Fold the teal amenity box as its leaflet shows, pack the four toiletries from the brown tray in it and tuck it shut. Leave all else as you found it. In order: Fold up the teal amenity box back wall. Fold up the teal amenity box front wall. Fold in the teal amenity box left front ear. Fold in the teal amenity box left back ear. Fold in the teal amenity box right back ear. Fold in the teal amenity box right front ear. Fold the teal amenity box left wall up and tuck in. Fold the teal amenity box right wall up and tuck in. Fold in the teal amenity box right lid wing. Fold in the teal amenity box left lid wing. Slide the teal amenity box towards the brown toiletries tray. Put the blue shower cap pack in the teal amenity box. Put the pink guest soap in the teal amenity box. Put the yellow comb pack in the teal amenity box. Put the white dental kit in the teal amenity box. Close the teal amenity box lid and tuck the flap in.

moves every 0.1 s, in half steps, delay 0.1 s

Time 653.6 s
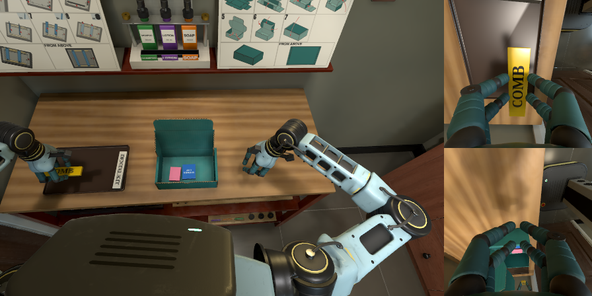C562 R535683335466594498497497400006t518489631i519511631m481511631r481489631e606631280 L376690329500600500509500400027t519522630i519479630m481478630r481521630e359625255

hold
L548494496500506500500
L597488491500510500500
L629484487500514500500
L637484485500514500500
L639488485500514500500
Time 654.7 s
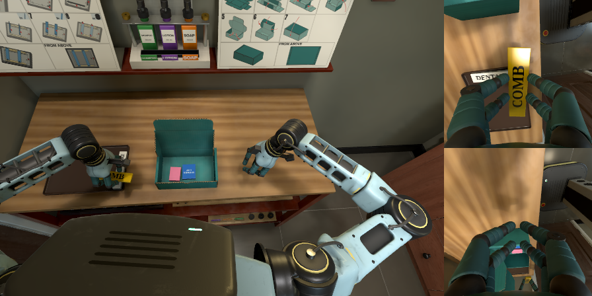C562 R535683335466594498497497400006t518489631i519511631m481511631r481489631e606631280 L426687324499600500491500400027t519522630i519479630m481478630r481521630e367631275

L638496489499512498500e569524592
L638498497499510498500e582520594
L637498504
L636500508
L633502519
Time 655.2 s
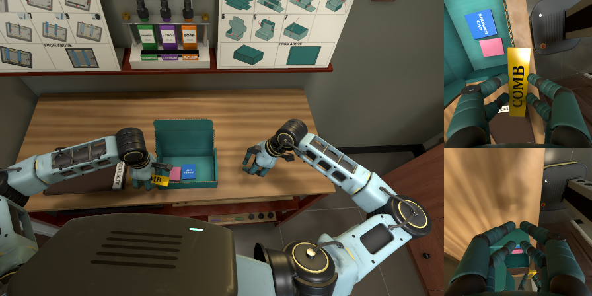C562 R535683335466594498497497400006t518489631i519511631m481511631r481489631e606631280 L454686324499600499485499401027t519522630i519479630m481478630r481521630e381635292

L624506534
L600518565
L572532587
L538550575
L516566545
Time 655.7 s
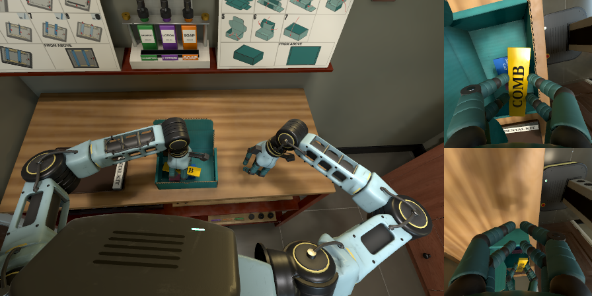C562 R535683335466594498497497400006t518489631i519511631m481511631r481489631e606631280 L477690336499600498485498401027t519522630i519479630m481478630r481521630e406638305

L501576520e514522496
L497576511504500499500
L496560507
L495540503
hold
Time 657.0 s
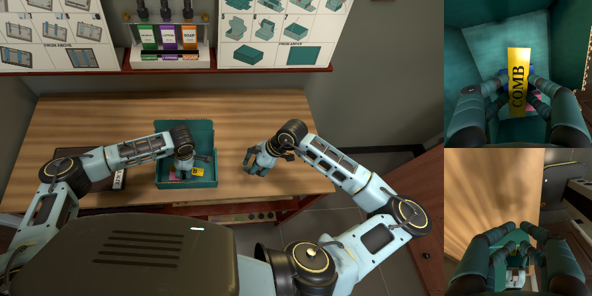C562 R535683335466594498497497400006t518489631i519511631m481511631r481489631e606631280 L479707341500600500485500401027t519522630i519479630m481478630r481521630e411644305

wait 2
Lt500494498i500511497m500510497r500489497
Lt500498499i500504499m500503499r500496499
Lt500501500i500499500m500499500r500501500
Lt500503500i500497500m500497500r500503500
Lt500504500i500496500m500496500r500504500
Lm500497500
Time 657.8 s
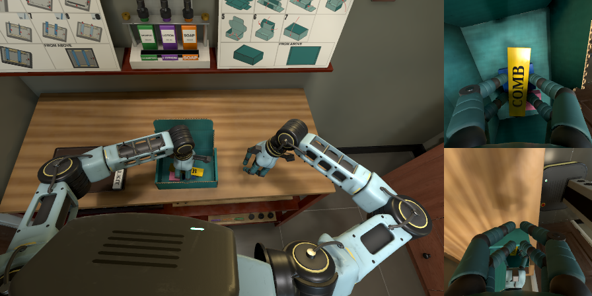C562 R535683335466594498497497400006t518489631i519511631m481511631r481489631e606631280 L478707341500600500485500401032t519524630i519476630m481476630r481523631e411644305

Lr500503500
Lt500501500i500498500
L498496499m500499500r500502500
L498478499t500501501i500498501m500499501
L497452495i500500501r500499500
L493416475t500497499i500506499m500505499r500494499
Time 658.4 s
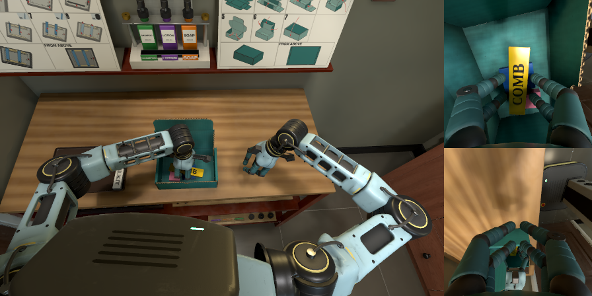C562 R535683335466594498497497400006t518489631i519511631m481511631r481489631e606631280 L478705341500600500485500401039t519527631i519473631m481473631r481527631e411644305

L483394451t500499500i500501500m500501500r500500501
L455406423
L423436408r500502501
L385468424r500501500e383480446
L359488450498502501500e376480427
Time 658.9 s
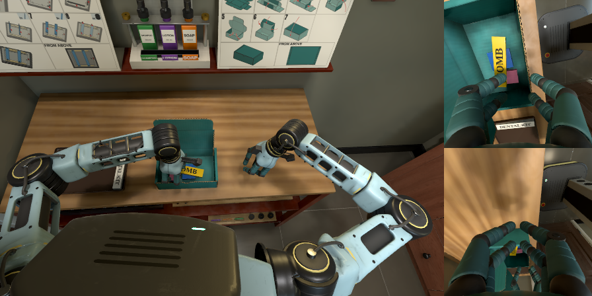C562 R535683335466594498497497400006t518489631i519511631m481511631r481489631e606631280 L469687328501600501485501401037t519527631i519474631m481474631r481526631e399638303

L349498475496512501500
L354502486497526503500
L376504499497552503500
L397510508499574502500
L414514520499588502500
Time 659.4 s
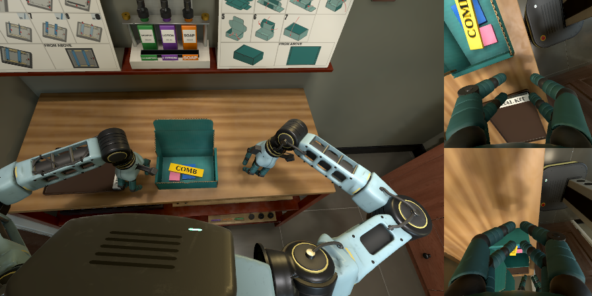C562 R535683334466594498497497400006t518489631i519511631m481511631r481489631e606631280 L437687324501600500458501409037t519527631i519474631m481474631r481527631e372633283

L425518528501592502500
L430522535501592502500
L434526540500592500500
L436530548501592502500e497494497
L439532553501590502500
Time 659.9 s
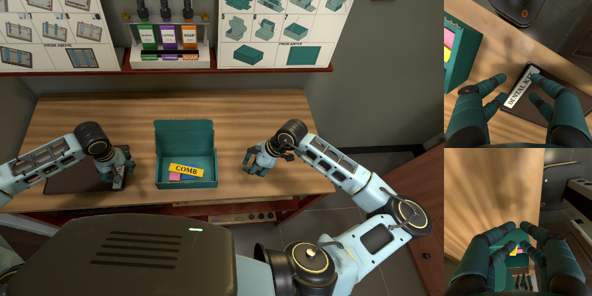C562 R535683335466594498497497400006t518489631i519511631m481511631r481489631e606631280 L423692331501600500412501452037t519527631i519474631m481474631r481527631e368632277

L451530550502578501500
L465524540501560502500
L482514525502534501500
L492506510
L498500501502504499500
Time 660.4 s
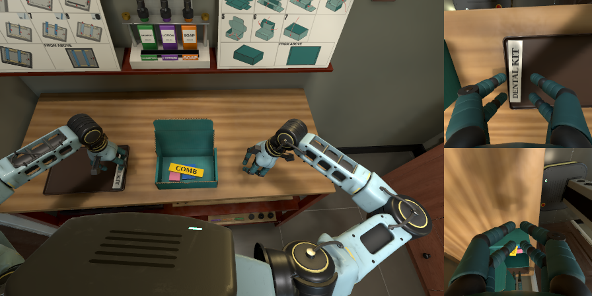C562 R535683335466594498497497400006t518489631i519511631m481511631r481489631e606630280 L414697341500600500400500498037t519527631i519474631m481474631r481527631e370632279

hold
hold
L504522499500498500500
L505546497500496500500
L505554497
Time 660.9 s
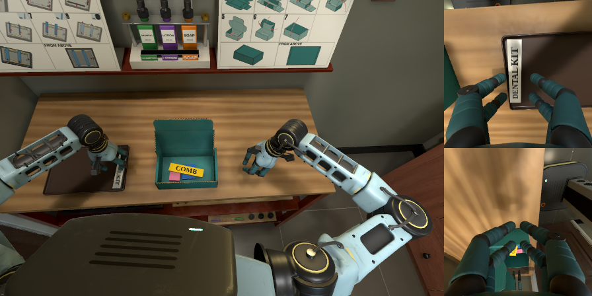C562 R535683335466594498497497400006t518489631i519511631m481511631r481489631e606630280 L414699341500600500400500498037t519527631i519474631m481474631r481527631e370632279

L501546498
L499532498
L497520497
L489508497
L483502498
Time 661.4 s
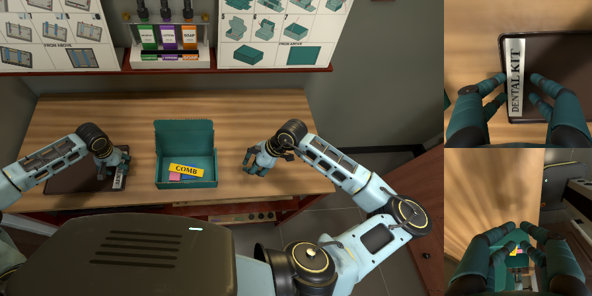C562 R535683335466594498497497400006t518489631i519511631m481511631r481489631e606630280 L414708341500600500400500497037t519527631i519474631m481474631r481527631e371636280

L477498498
L477498498
L479498497
L485500498
L491500498
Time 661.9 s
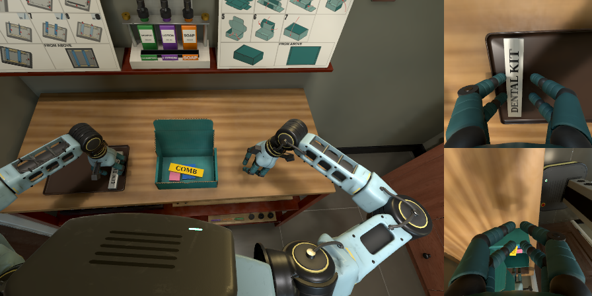C562 R535683335466594498497497400006t518489631i519511631m481511631r481489631e606630280 L410708340500600500400500497037t519527631i519474631m481474631r481527631e370635277

hold
hold
hold
L504502499
L506506498
L506512498
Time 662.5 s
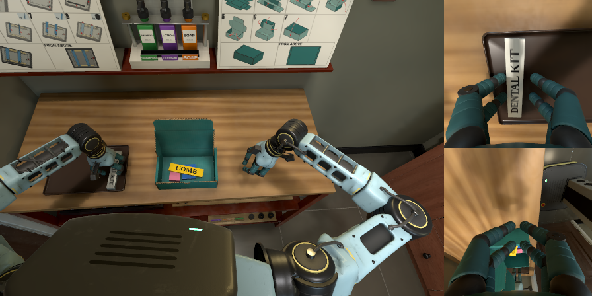C562 R535683335466594498497497400006t518489631i519511631m481511631r481489631e606631280 L409708340500600500400500497037t519527631i519474631m481474631r481527631e369635277

L504514499
L501512498
L501508498
hold
hold
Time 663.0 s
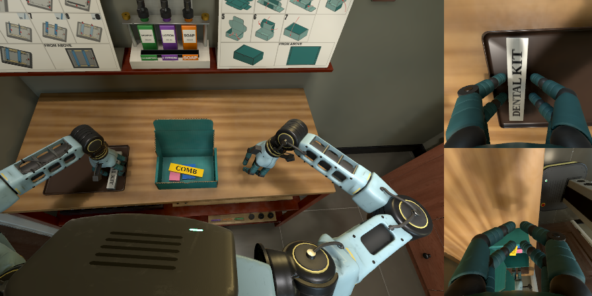C562 R535683334466594498497497400006t518489631i519511631m481511631r481489631e606630280 L410710341500600500400500497037t519527631i519474631m481474631r481527631e370636278

hold
Lt500495500i500505500m500505500r500495500
hold
hold
Lt500495500i500505500m500505500r500495500
Lt500499500i500501500m500501500r500499500
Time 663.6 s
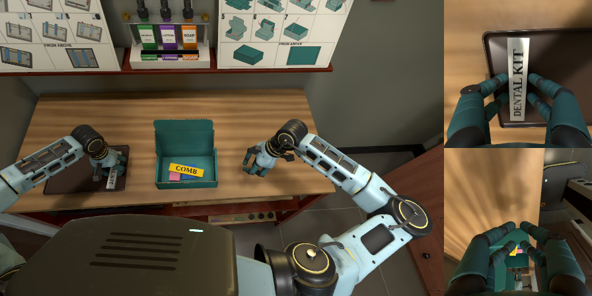C562 R535683334466594498497497400006t518489631i519511631m481511631r481489631e606631280 L410710341500600500400500497029t519523631i519478631m481478631r481523631e370636278

Lt500495499i500507498m500507498r500493498
Lt500491497i500513496m500513496r500487496
Lt500489496i500516494m500516494r500483494
L499498496t500490497i500514495
L499486496m500514495r500485495
L499462498
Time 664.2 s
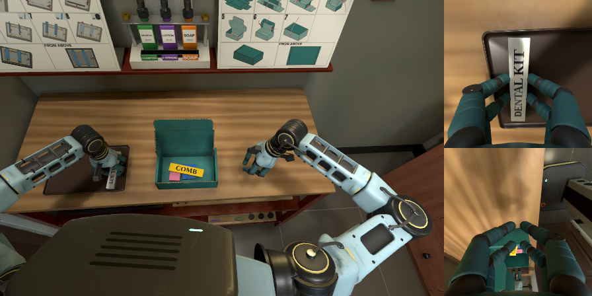C562 R535683335466594498497497400006t518489631i519511631m481511631r481489631e606631280 L410710341500600500400500497023t519520630i519481630m481481630r481520630e370636278

L499432498
L499412498e492468500
L499404498e492464500
L499418498
L499450498
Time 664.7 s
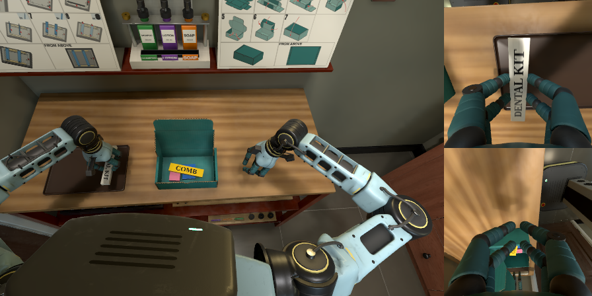C562 R535683335466594498497497400006t518489631i519511631m481511631r481489631e606631280 L410696340500600500400500497023t519520630i519481630m481481630r481520630e368631277

L499480498
hold
hold
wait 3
L502500499
hold
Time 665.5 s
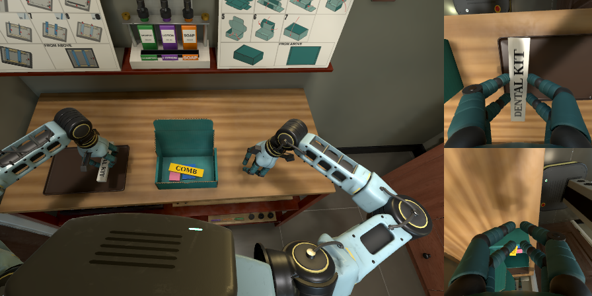C562 R535683335466594498497497400006t518489631i519511631m481511631r481489631e606630280 L410690340500600500400500497023t519520630i519481630m481481630r481520630e367629276

hold
hold
L526492481500468500500
L553486464500436500500
L572482452500414500500
L578484451500408500500
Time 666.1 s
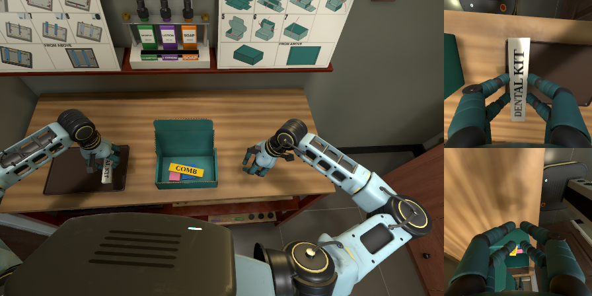C562 R535683335466594498497497400006t518489631i519511631m481511631r481489631e606630280 L414690338500600500402500480023t519520630i519481630m481481630r481520630e368629277

L579486453500408500500
L579490455500408500500e517506527
L577492455499406498500
L580494457499408498500
L588496465499414498500
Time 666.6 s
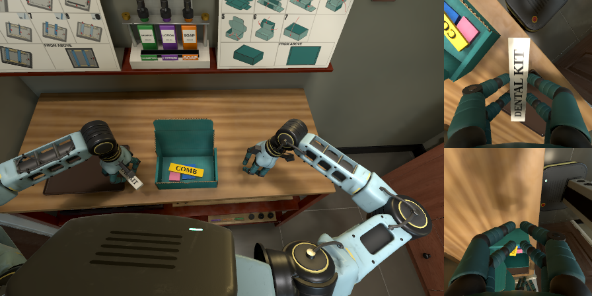C562 R535683335466594498497497400006t518489631i519511631m481511631r481489631e606631280 L431687328499600501439500421023t519520630i519481630m481481630r481520630e371631281

L597498477499424498500
L615500491499448498500
L631500503
L641500517e614514582
L637504535e622506574
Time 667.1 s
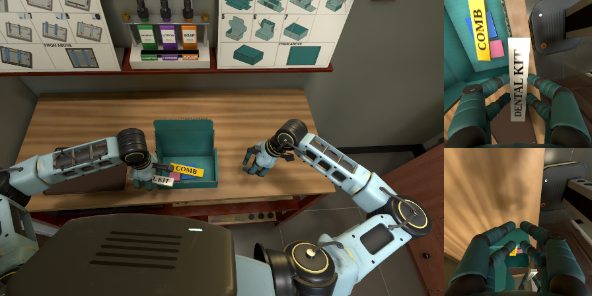C562 R535683335466594498497497400006t518489631i519511631m481511631r481489631e606631280 L455687324499600500485500401023t519520630i519481630m481481630r481520630e385636294

L614516565e614502557
L583532588
L545546577
L516556547
L502562522
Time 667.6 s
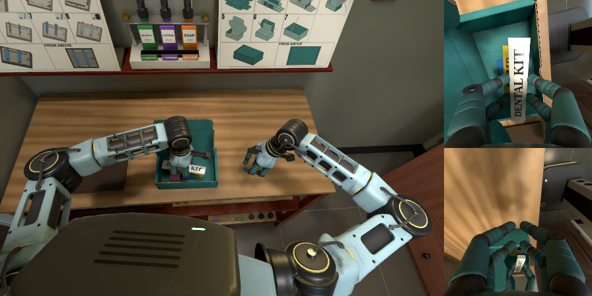C562 R535684335466594498497497400006t518489631i519511631m481511631r481489631e606631280 L478692337499600499485499401023t519520630i519481630m481481630r481520630e409638306

L499562511
L498550507
L499536502
L498518501
hold
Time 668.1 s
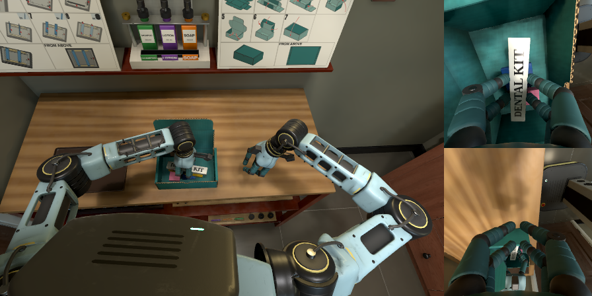C562 R535683335466594498497497400006t518489631i519511631m481511631r481489631e606631280 L479704341500600500485500401023t519520630i519481630m481481630r481520630e411643305

hold
hold
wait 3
L495498497
hold
hold
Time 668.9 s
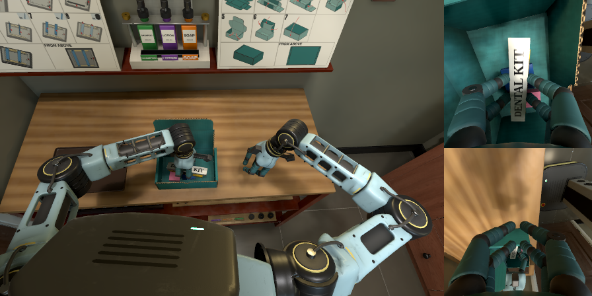C562 R535683335466594498497497400006t518489631i519511631m481511631r481489631e606631280 L479705341500600500485500401023t519520630i519481630m481481630r481520630e411643305

hold
Lt500493499i500511497m500511497r500489497
Lt500498499i500504499m500504499r500496499
Lt500501500i500499500m500499500r500501500
Lt500503500i500497500m500497500r500503500
Lt500503500i500497500m500497500r500503500
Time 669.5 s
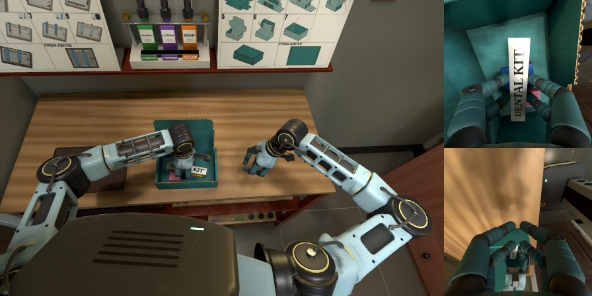C562 R535683335466594498497497400006t518489631i519511631m481511631r481489631e606631280 L479705341500600500485500401026t519522630i519480631m481480631r481522631e411643305

hold
Li500497500m500497500
Lt500501500i500497500m500497500r500502500
R498498501504496501500 L499496498t500502500
R497500511525474508500 L499478498i500498500m500498500
R496504524546452517500 L499454496t500497501i500503501m500503501r500497501
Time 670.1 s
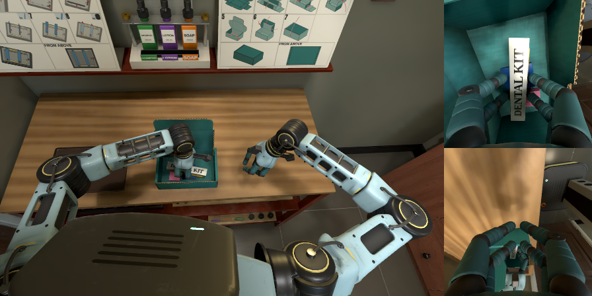C562 R535683335465594499499499400006t518489631i519511631m481511631r481489631e606631280 L479704341500600500485500401034t519525630i519475631m481475631r481525631e411643305

R494508539562436523500 L497420482500498500500t500497500i500505499m500505499r500496499e488464509
R491512552569430526500 L497394466500496500500t500497500i500503500m500503500r500497500
R488516565571428525500 L499380457498492501500t500497499i500506499m500506499r500494499
R487520578571428525500 L500374459498488499500t500501500i500499500m500499500r500501500
R480526598567432526500 L497370474497486490500t500496499i500505499m500506499r500495499
